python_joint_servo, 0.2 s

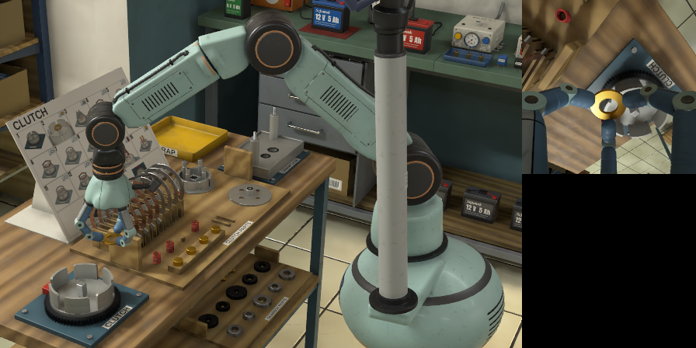R joints -34 36 82 -5 57 -66, 472 317 125, 0 -1 -100, -22 98 -1, 34, tips 0 -26 133, 22 13 133, -22 12 132. Torso joints 293. Base. Camera -481 1501 1049, 41 -79 -46, -88 -48 3
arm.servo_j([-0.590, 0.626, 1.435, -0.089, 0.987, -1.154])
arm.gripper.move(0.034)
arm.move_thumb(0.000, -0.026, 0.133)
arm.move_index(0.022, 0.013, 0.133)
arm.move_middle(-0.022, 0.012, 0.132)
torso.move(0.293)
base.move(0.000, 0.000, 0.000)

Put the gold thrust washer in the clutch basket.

arm.servo_j([-0.647, 0.720, 1.272, -0.082, 1.054, -1.037])
arm.gripper.move(0.020)
arm.move_thumb(0.000, -0.022, 0.131)
arm.move_index(0.017, 0.010, 0.130)
arm.move_middle(-0.017, 0.010, 0.130)
